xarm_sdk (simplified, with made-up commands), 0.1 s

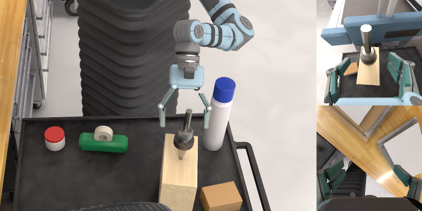R 553 -212 181, 0 0 -100, 0 -100 0, 120. L 456 553 242, 54 44 -72, 63 -78 -1, 97. Camera 1211 999 1183, -58 -40 -71, -63 77 7
right.set_servo_cartesian([553.0, -211.6, 181.1, 180.0, 0.1, 0.0])
right.set_gripper_position(850)
left.set_servo_cartesian([455.9, 552.8, 241.9, -179.4, -44.3, 38.6])
left.set_gripper_position(684)

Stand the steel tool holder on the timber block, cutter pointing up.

right.set_servo_cartesian([553.0, -211.6, 181.2, 180.0, 0.1, 0.0])
left.set_servo_cartesian([437.7, 538.7, 279.1, -179.3, -44.2, 38.5])
left.set_gripper_position(786)
